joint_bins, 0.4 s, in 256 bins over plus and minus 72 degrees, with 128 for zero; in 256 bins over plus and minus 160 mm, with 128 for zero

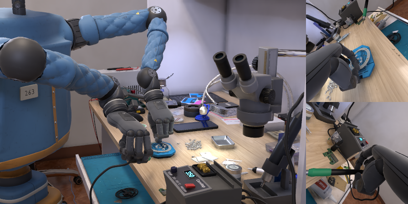R joints 104 16 -113 108 -133 101 -64, 552 -113 74, 12 -26 -96, 90 -38 22, 0, tips 16 35 106, 25 54 108, 6 44 69, -12 33 68. L joints -61 129 38 128 23 -32 80, 469 187 21, 4 -3 -100, -80 60 -5, 0, tips 16 -42 106, 24 -49 107, 6 -45 64, -13 -42 57. Torso joints 254. Camera 1034 -947 483, -44 86 -25, 89 46 -1

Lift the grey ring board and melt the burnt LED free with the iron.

128 128 128 128 128 128 128 0 128 128 128 128 128 128 128 128 128 128 128 128 133 130 123 125 131 140 121 21 126 147 134 130 108 135 128 129 135 128 130 135 128
